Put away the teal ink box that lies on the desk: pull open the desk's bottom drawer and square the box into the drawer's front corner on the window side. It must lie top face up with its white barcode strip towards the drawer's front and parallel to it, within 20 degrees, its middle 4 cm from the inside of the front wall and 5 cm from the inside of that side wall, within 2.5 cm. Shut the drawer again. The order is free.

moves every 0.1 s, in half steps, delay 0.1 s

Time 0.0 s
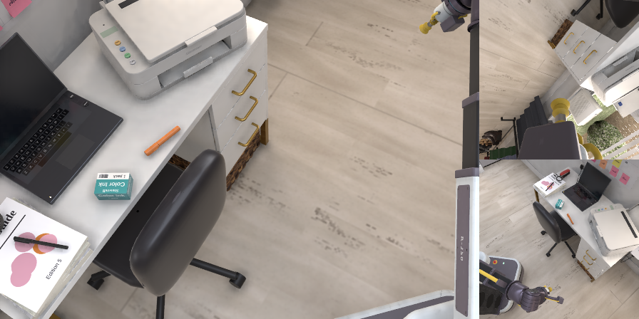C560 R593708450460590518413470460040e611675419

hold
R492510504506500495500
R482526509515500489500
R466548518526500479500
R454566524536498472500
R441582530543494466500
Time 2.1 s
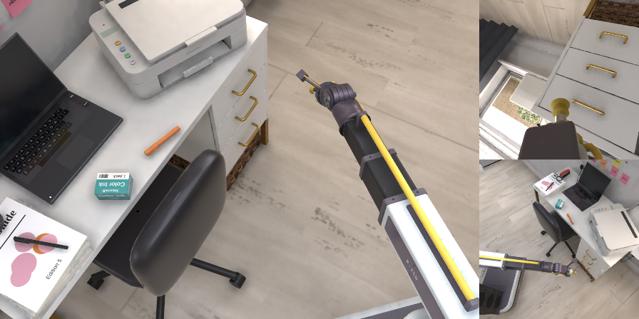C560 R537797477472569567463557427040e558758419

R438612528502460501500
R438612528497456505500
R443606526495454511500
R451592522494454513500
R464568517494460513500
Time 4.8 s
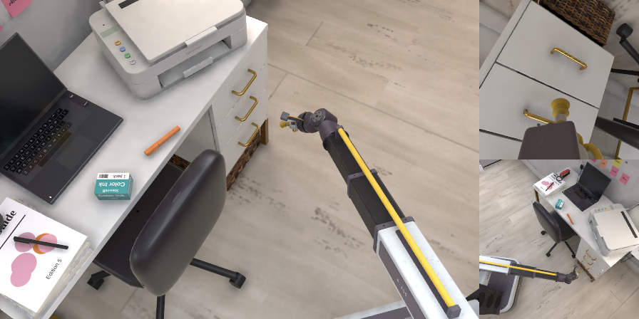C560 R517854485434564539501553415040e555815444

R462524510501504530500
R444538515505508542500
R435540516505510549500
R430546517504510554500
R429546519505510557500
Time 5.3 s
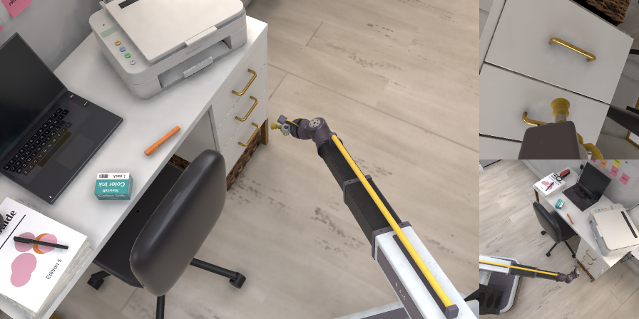C560 R505862488420540544480552417000e549836445

R425542524505510549500
R424532530503510541500
R432518531504506527500
R442510528501502513500
R461502522
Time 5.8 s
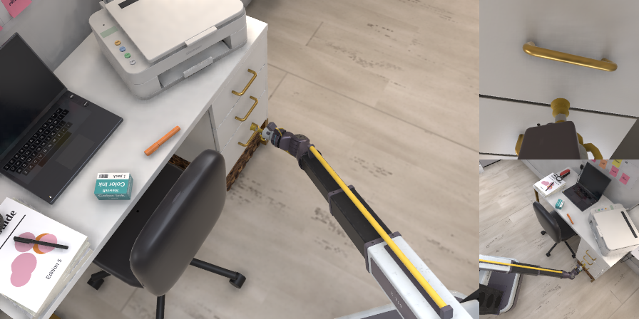C560 R488870494414510551458544420000e537854449

R474500514499500502500
R487500508
R492498504
hold
hold
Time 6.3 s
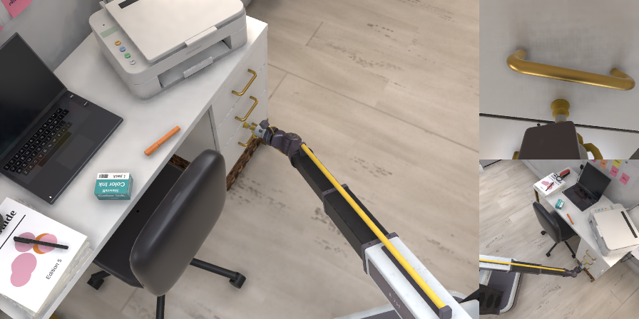C560 R483871497414508551457543421000e532855452

R499496502
R508496496500500500500
R522496486502500501500
R540498474
R553498466
R565498458
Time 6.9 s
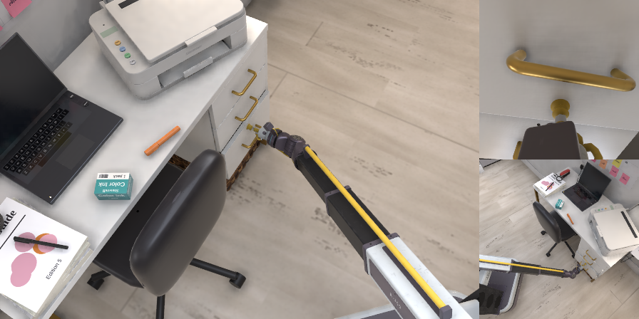C560 R488871495414507551456543421000e535856450

R577498451
R582498447
R581498449
R580500451
R580500451
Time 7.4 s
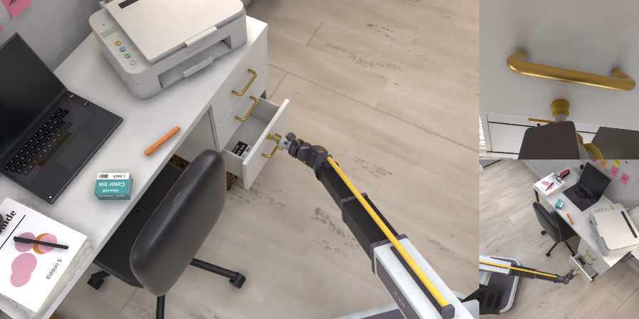C560 R509871482414507551456543421000e556855436

R579500452
R575500454
R564500459
R553500468
R537500477
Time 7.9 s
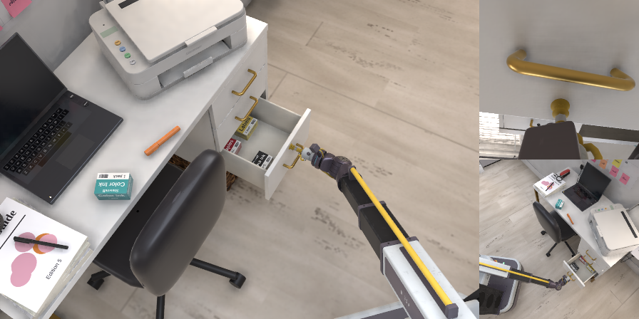C560 R525871472414507551456543421000e569854427

R526500484
hold
hold
hold
R504500498500500500530
R506496495501500498500
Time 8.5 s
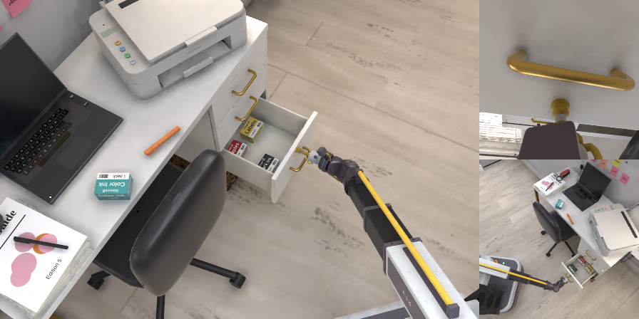C560 R530871469414507551456543421000e575854424

R511488491502502494500
R513474485502504487500
R509456480504508476500
R501436474509510462500
R489410466516510445500
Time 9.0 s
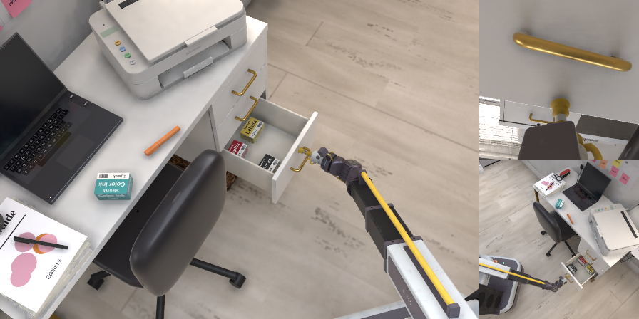C560 R532866466417514554458548423040e576846419

R481390460522508433500
R477386460525502435500
R473392465526494440500
R471402468523488445500
R467402470522484447500
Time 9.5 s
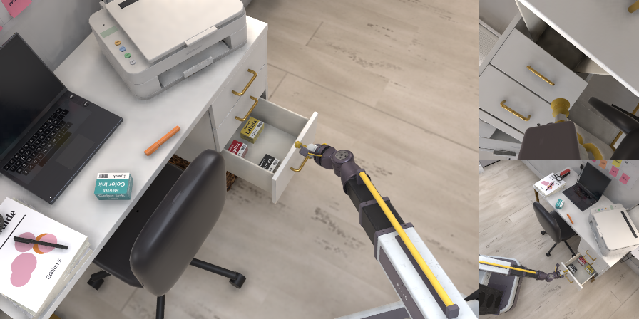C560 R527841457434542562488576436040e565811405

R464402471521480449500
R463398472522476447500
R463390472521474444500
R462382471521472444500
R461376468520470446500
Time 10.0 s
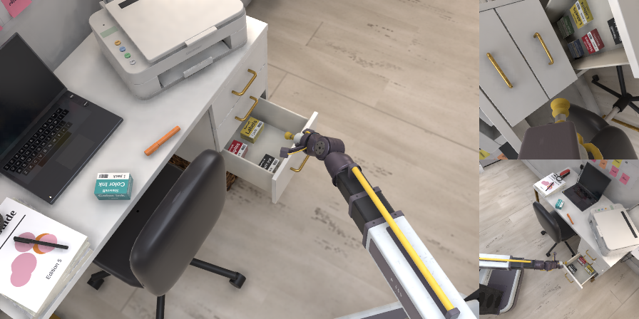C560 R517811449448560561541580457040e551775396

R458376466518466452500
R456376465516464455500
R450378466515462460500
R446380465516462462500
R438384467517460465500
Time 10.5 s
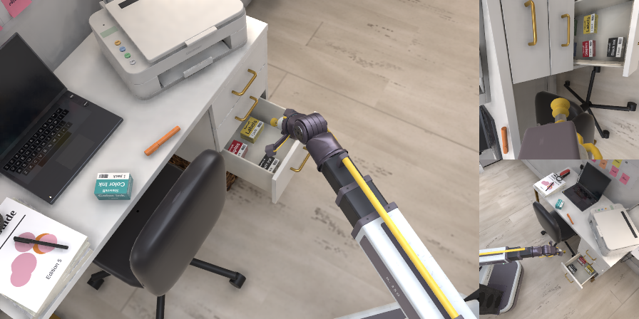C560 R507782441456569557577562484040e540751391

R431386470515458467500
R418394471514456469500
R408404468511454469500
R396424460508452467500
R386444454504452466500
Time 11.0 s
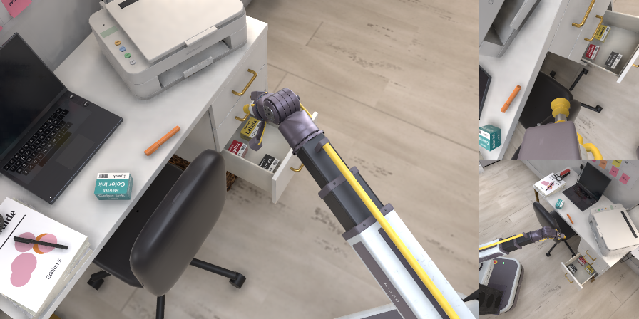C560 R486752432457576549590533527040e518721388

R380468445500452468500
R379484439495452468500
R380500435493454468500
R378510434493456468500
R381516433493456471500
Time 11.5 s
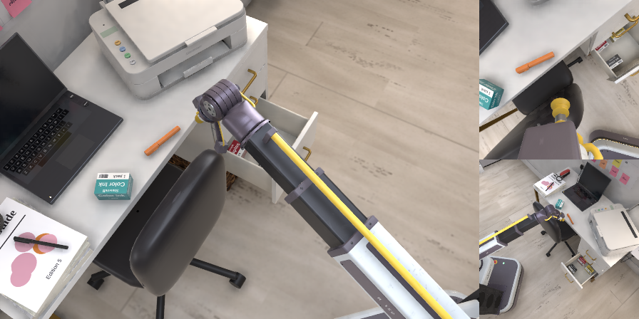C560 R456747416465588531578509562040e487712384

R381518433494456474500
R383520434494456477500
R384522435496458478500
R392522438496460481500
R406520446497466483500
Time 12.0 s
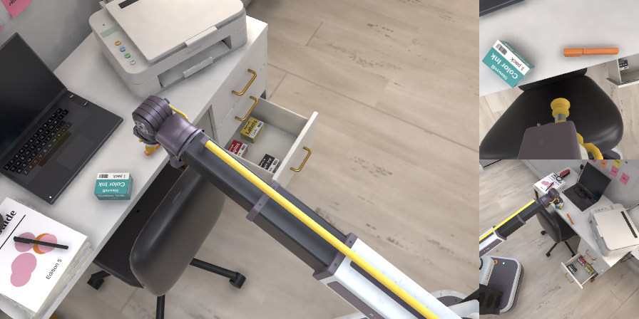C560 R426752399477596516549498587040e454713377

R427514457498474489500
R447512468498480492500
R469506481499488497500
hold
hold
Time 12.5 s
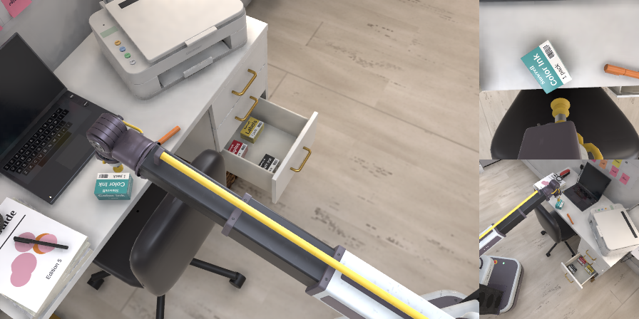C560 R411755390482598511532495595040e441714373

hold
R487516501494500491460
R471534500488500482500
R458556501485498475500
R460564499485498475500
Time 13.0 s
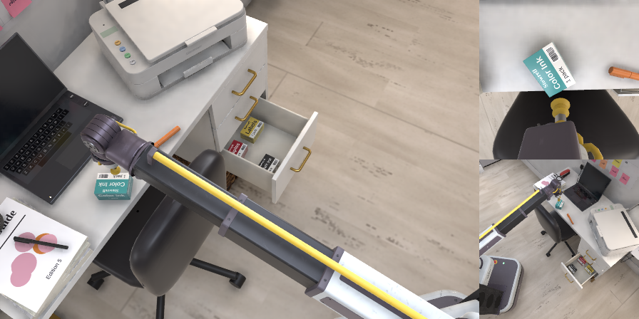C560 R407760390490599506531498595000e431718376

R471564500490500483500
R487552498496500492500
R498538499
R500524500
R500512500
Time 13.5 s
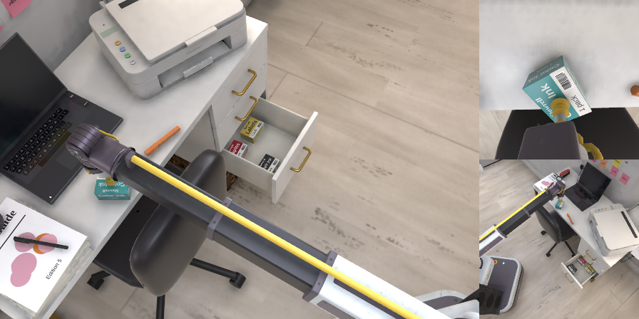C560 R402772390500600500531500595000e424728378

hold
hold
R500486500
R503466502502502501500
R511440505502504504500
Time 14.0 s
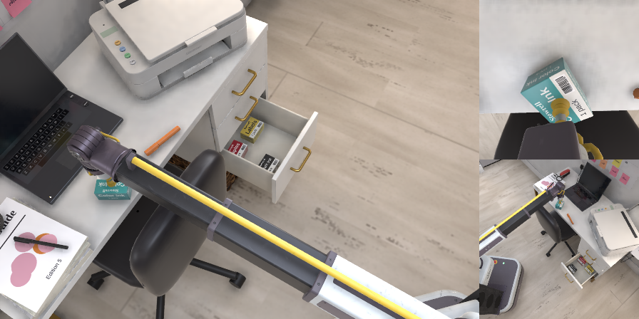C560 R402773390500600500531500595000e424728378

R523422509503508509500
R548406516509514518500
R570402521515520525500
R590406528516526530500
R601416530518530534500
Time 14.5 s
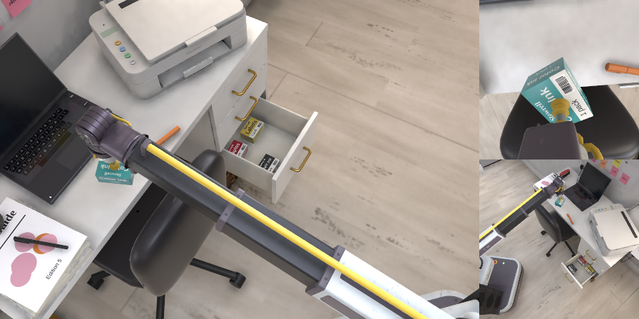C560 R411753393489599507540498592000e437711378

R610426534520532535500
R614436535520534535500
R617448541517534536500
R618458547514536536500
R617468556512536535500
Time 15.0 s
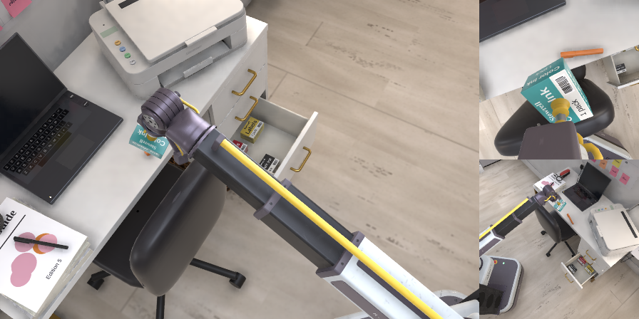C560 R442734404462588530566503575000e482701375

R614480564510536531500
R610494573507536529500
R608506579504538527500
R602522584501538523500
R597536586498536521500
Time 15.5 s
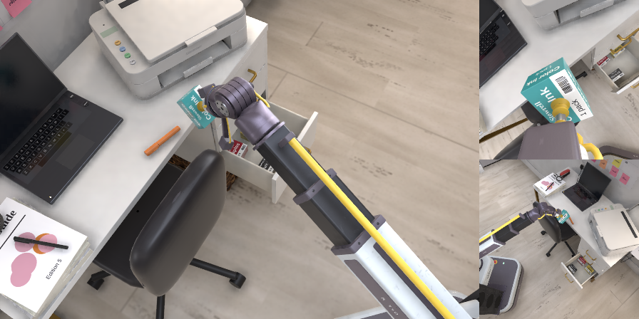C560 R468731420454575548583518553000e506704380

R590550588495534518500
R584560586491532516500
R575572585489532512500
R570582582486532510500
R563592577483532508500
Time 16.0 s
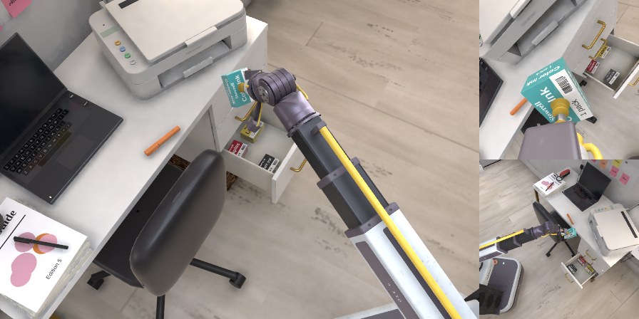C560 R490744442458571557591533526000e524717394

R558596571479530505500
R554602566478530504500
R549608563476530503500
R547612559474530499500
R544614557472528498500
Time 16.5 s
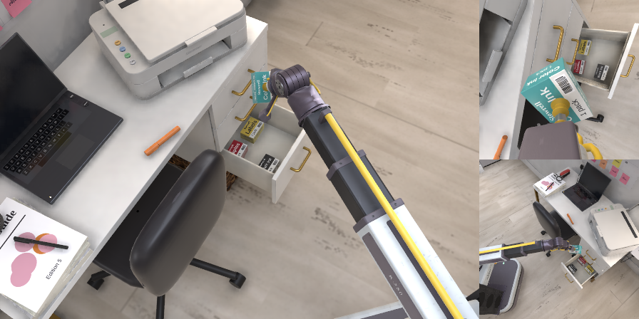C560 R506772462471580552591540490000e532740416

R540616554471528497500
R537616552469528496500
R535618551467528495500
R534618550466528493500
R531622550464530492500
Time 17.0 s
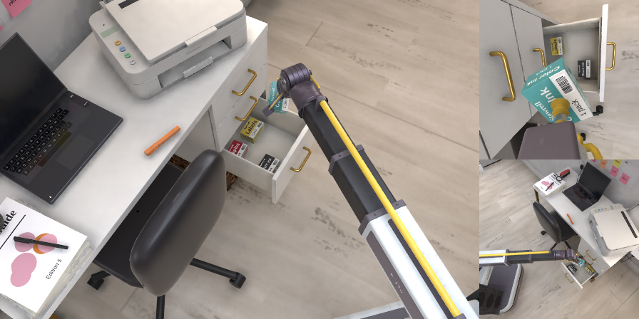C560 R515799474483592537587531462000e533756434

R525620549464530492500
R521622551466530493500
R518618551468530493500
R514610543474524492500
R511594534480518494500
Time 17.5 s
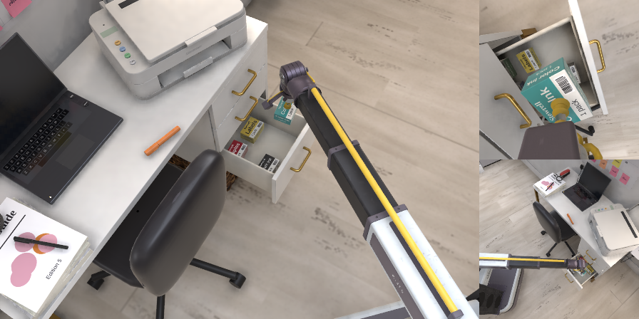C560 R522834488497600507572507431000e532785464

R509572523489512495500
R505552513494506498500
R504526505
R502508501500500500500
hold
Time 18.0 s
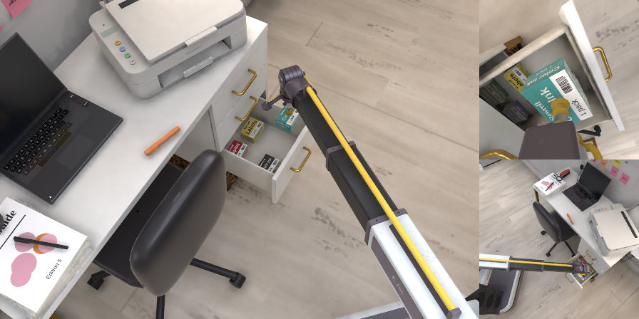C560 R523848493500600499568500426000e532796470

hold
hold
R502522501
R503546502
R505574503
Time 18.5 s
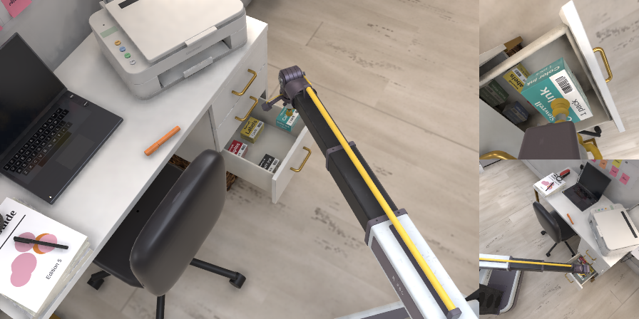C560 R523849493500600500568500426000e532797470

R505590503
R505602503
R505604503
R506602502
R506596502
